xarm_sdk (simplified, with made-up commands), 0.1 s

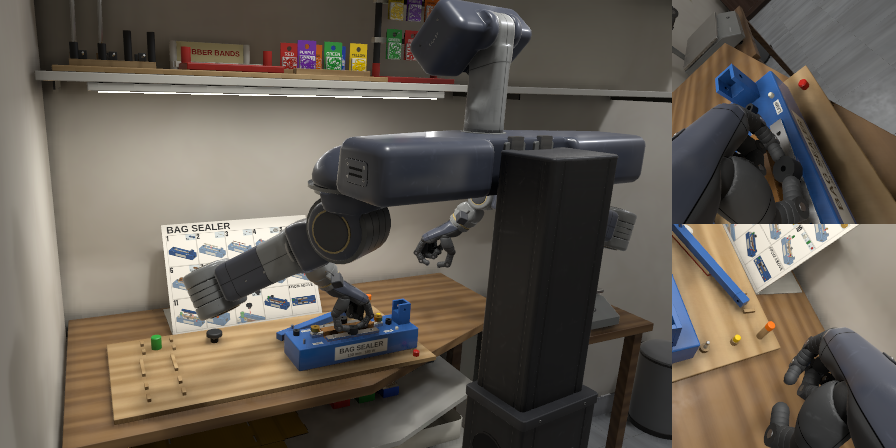R 485 -317 179, 1 0 -100, 85 53 1, 10, tips 17 30 107, 18 65 108, 7 44 74, -10 40 66, -22 39 60. L 422 -24 81, 0 0 -100, 8 100 0, 10, tips 22 -29 107, 18 -63 109, 7 -45 63, -10 -43 56, -22 -42 51. Base. Camera -609 642 657, 83 -49 -25, -50 -86 3
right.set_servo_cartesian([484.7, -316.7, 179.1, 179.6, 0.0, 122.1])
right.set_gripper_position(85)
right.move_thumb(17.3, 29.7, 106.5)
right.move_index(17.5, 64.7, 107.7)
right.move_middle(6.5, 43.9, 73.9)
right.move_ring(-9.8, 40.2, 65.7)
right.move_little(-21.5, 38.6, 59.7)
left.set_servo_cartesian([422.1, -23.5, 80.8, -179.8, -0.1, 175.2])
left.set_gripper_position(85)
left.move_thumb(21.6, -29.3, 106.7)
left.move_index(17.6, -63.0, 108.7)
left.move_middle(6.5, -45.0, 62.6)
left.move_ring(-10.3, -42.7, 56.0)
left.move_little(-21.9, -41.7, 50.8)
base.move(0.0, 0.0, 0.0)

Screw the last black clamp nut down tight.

right.set_servo_cartesian([484.7, -316.9, 179.0, 179.6, 0.0, 122.1])
right.set_gripper_position(89)
right.move_thumb(17.2, 29.1, 106.5)
right.move_index(17.1, 64.5, 107.5)
right.move_middle(6.5, 43.9, 74.1)
right.move_ring(-9.9, 40.2, 65.5)
right.move_little(-21.3, 38.6, 59.7)
left.set_servo_cartesian([421.1, -24.0, 80.1, -179.7, -0.2, 174.7])
left.set_gripper_position(83)
left.move_thumb(21.6, -27.8, 106.7)
left.move_index(17.6, -64.0, 109.2)
left.move_middle(6.6, -44.2, 63.1)
left.move_ring(-10.6, -42.6, 55.8)
left.move_little(-21.5, -41.7, 50.7)
base.move(0.2, 0.2, 0.0)
